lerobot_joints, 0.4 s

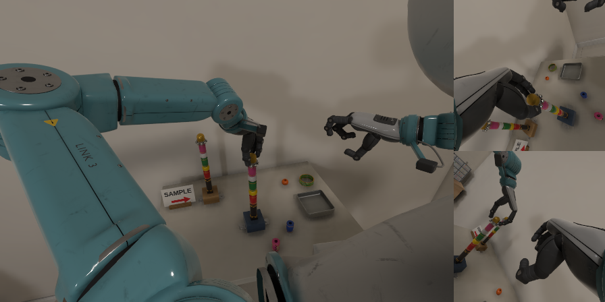R joints 91 60 -90 133 19 -30 68, 486 -78 312, 44 43 -79, 55 56 62, 30, tips 16 16 107, 16 78 107, 6 44 74. L joints 128 42 -121 111 84 -43 41, 522 132 281, -1 1 -100, -84 54 1, 30, tips 15 -24 125, 24 -70 125, 7 -70 126. Torso joints 280. Base. Camera 23 213 635, 84 -3 -55, -9 -99 -9
{"right_j1.pos": 91.2, "right_j2.pos": 60.5, "right_j3.pos": -90.3, "right_j4.pos": 133.3, "right_j5.pos": 18.8, "right_j6.pos": -30.3, "right_j7.pos": 67.9, "right_grip.pos": 31, "right_thumb_x.pos": 15.7, "right_thumb_y.pos": 15.9, "right_thumb_z.pos": 106.9, "right_index_x.pos": 15.9, "right_index_y.pos": 78.0, "right_index_z.pos": 107.3, "right_middle_x.pos": 6.1, "right_middle_y.pos": 43.5, "right_middle_z.pos": 74.2, "left_j1.pos": 128.4, "left_j2.pos": 41.7, "left_j3.pos": -120.6, "left_j4.pos": 111.0, "left_j5.pos": 84.0, "left_j6.pos": -43.5, "left_j7.pos": 41.2, "left_grip.pos": 32, "left_thumb_x.pos": 14.9, "left_thumb_y.pos": -24.4, "left_thumb_z.pos": 124.8, "left_index_x.pos": 23.9, "left_index_y.pos": -69.7, "left_index_z.pos": 125.5, "left_middle_x.pos": 6.7, "left_middle_y.pos": -69.8, "left_middle_z.pos": 125.7, "t1.pos": 280.0, "forward.pos": 0.0, "left.pos": 0.0, "turn_left.pos": 0.0}

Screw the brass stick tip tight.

{"right_j1.pos": 91.2, "right_j2.pos": 60.4, "right_j3.pos": -90.4, "right_j4.pos": 133.3, "right_j5.pos": 18.7, "right_j6.pos": -30.3, "right_j7.pos": 68.0, "right_grip.pos": 32, "right_thumb_x.pos": 15.6, "right_thumb_y.pos": 15.7, "right_thumb_z.pos": 106.8, "right_index_x.pos": 16.1, "right_index_y.pos": 77.7, "right_index_z.pos": 107.4, "right_middle_x.pos": 6.1, "right_middle_y.pos": 43.6, "right_middle_z.pos": 74.0, "left_j1.pos": 126.6, "left_j2.pos": 30.6, "left_j3.pos": -116.1, "left_j4.pos": 112.9, "left_j5.pos": 70.6, "left_j6.pos": -73.6, "left_j7.pos": 99.5, "left_grip.pos": 32, "left_thumb_x.pos": 14.8, "left_thumb_y.pos": -24.6, "left_thumb_z.pos": 124.8, "left_index_x.pos": 23.9, "left_index_y.pos": -70.2, "left_index_z.pos": 125.5, "left_middle_x.pos": 6.7, "left_middle_y.pos": -69.7, "left_middle_z.pos": 125.7, "t1.pos": 280.3, "forward.pos": -0.1, "left.pos": 0.0, "turn_left.pos": 0.0}
